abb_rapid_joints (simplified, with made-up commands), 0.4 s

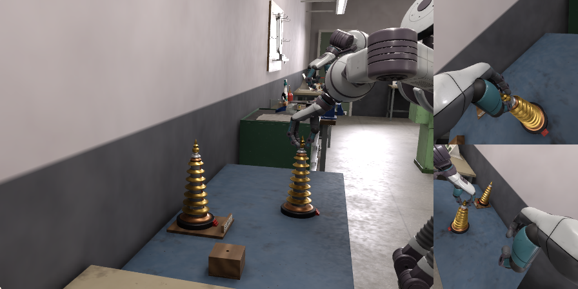R joints 149 74 -103 138 92 -64 35, 506 -194 469, 2 2 -100, 83 55 3, 13, tips 24 35 133, 26 81 136, 9 54 93. L joints 135 59 -119 142 50 -64 79, 541 148 282, 3 1 -100, -97 25 -2, 13, tips 22 -42 153, 34 -78 154, 8 -73 154. Torso joints 483. Base. Camera 464 1706 603, 26 -94 -21, -96 -26 1
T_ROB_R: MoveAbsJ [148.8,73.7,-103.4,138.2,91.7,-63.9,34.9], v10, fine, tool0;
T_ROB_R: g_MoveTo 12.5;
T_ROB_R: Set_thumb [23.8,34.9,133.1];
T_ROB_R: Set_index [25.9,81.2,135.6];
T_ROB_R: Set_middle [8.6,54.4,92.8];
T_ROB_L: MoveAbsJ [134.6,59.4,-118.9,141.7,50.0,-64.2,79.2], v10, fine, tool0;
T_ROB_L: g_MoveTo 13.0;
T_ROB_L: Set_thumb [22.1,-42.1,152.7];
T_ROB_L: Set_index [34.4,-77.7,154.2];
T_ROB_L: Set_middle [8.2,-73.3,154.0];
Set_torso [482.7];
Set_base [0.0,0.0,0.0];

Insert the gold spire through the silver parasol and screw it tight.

T_ROB_R: MoveAbsJ [149.6,73.8,-104.0,138.2,91.9,-63.8,34.9], v10, fine, tool0;
T_ROB_R: g_MoveTo 13.0;
T_ROB_R: Set_thumb [23.8,34.8,133.1];
T_ROB_R: Set_index [25.9,81.2,135.5];
T_ROB_R: Set_middle [8.6,54.4,93.0];
T_ROB_L: MoveAbsJ [139.4,64.5,-124.7,135.2,71.5,-39.8,31.0], v80, fine, tool0;
T_ROB_L: g_MoveTo 0.0;
T_ROB_L: Set_thumb [23.1,-59.2,146.7];
T_ROB_L: Set_index [32.4,-67.7,151.2];
T_ROB_L: Set_middle [8.3,-65.0,150.8];
Set_base [0.0,-0.1,0.0];
